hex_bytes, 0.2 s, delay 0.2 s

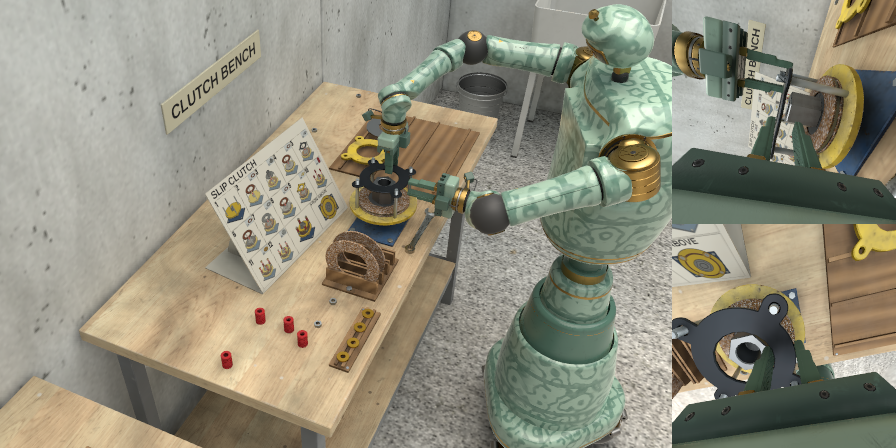R 149 1123 1637, 1 100 1, 42 -1 91, 30. L 203 1138 1552, -91 0 41, 0 100 0, 25. Base. Camera 1273, 0 63 78, 100 1 0

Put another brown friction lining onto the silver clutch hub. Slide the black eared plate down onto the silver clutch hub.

800800800800800800FFF7FF7FE837800800800C6A800800800
